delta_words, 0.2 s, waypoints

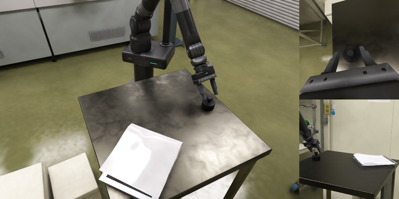R 298 647 770, 33 75 -57, -86 -1 -51, 65. Camera 1534, 0 66 75, 100 -1 0

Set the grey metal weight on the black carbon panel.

R right 6 down 17 near 10 tipaway 0
